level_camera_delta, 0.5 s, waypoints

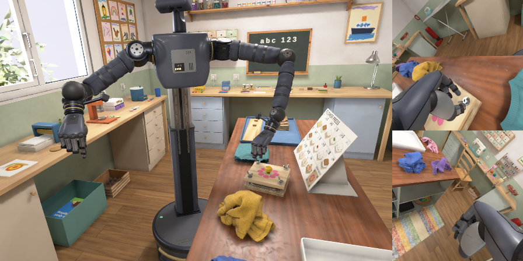R -391 334 744, -1 100 0, 23 0 -97, 0, tips 21 44 80, 17 48 125, 6 43 74, -10 40 66, -22 39 60. L 277 536 1078, 1 100 1, 83 -1 56, 9, tips 15 -30 124, 16 -63 125, 6 -43 75, -10 -40 66, -21 -39 59. Base. Camera 629, -2 34 94, 100 5 0

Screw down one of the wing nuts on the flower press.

R500500500t500500500i500500500m500500500r500499501l500500500 L500497499499368500497t501498500i500501500m500500500r499500499l500500500 B500500500
